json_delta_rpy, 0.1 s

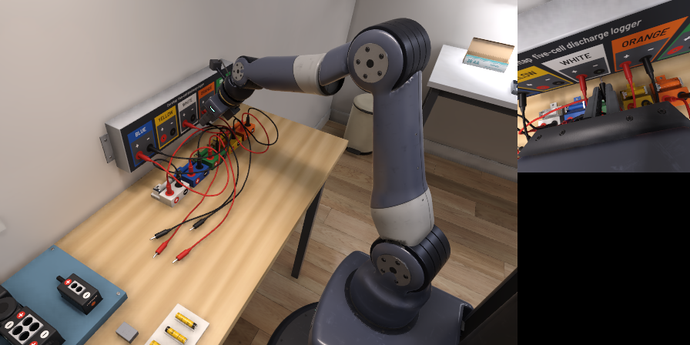R 650 -133 122, 62 1 -79, 3 -100 1, 10. Base. Camera 146 486 625, 35 -67 -66, -86 -51 7

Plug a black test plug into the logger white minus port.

{"arm": {"position": {"x": 0.5, "y": 0.6, "z": -0.1}, "grip": 0.00}}
